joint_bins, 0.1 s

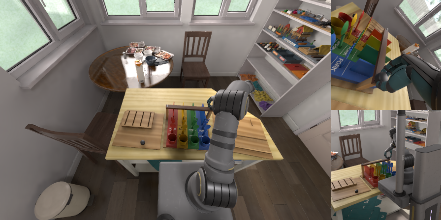R joints 6 43 -36 82 -119 -80 58, 500 -141 174, 0 0 -100, 44 90 0, 21, tips 12 20 104, 18 54 106, 3 53 105. Torso joints 586. Base. Head 0 52. Camera 15 158 752, 62 0 -78, 0 -100 0

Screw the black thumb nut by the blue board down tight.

116 116 122 148 137 155 149 20 128 128 128 128 128 128 128 128 127 128 128 128 128 128 128
